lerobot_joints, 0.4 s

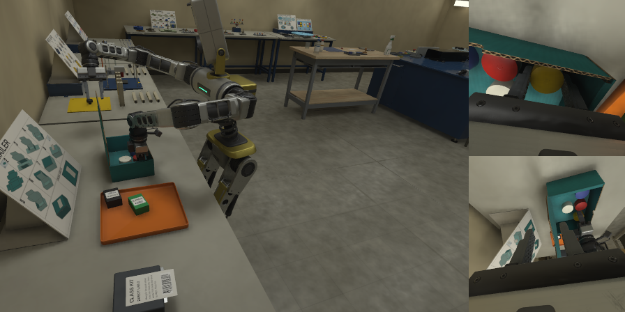R joints 103 53 -88 79 119 -85 -54, 517 -236 246, 8 49 -87, -99 13 -2, 44. L joints 97 19 -114 97 -85 68 -111, 421 45 26, 0 0 -100, 12 99 0, 50. Torso joints 408. Base. Camera 708 1100 708, -51 -70 -50, -83 54 9
{"right_j1.pos": 102.9, "right_j2.pos": 52.7, "right_j3.pos": -87.7, "right_j4.pos": 78.8, "right_j5.pos": 119.0, "right_j6.pos": -85.3, "right_j7.pos": -53.9, "right_grip.pos": 40, "left_j1.pos": 97.3, "left_j2.pos": 18.7, "left_j3.pos": -113.7, "left_j4.pos": 97.0, "left_j5.pos": -85.3, "left_j6.pos": 67.9, "left_j7.pos": -111.0, "left_grip.pos": 45, "t1.pos": 408.0, "forward.pos": 0.0, "left.pos": 0.0, "turn_left.pos": 0.0}

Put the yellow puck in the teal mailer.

{"right_j1.pos": 102.9, "right_j2.pos": 52.7, "right_j3.pos": -87.7, "right_j4.pos": 78.8, "right_j5.pos": 119.0, "right_j6.pos": -85.3, "right_j7.pos": -53.9, "right_grip.pos": 40, "left_j1.pos": 96.8, "left_j2.pos": 18.6, "left_j3.pos": -113.9, "left_j4.pos": 96.8, "left_j5.pos": -85.8, "left_j6.pos": 67.6, "left_j7.pos": -110.9, "left_grip.pos": 59, "t1.pos": 408.0, "forward.pos": -0.2, "left.pos": 0.0, "turn_left.pos": 0.0}
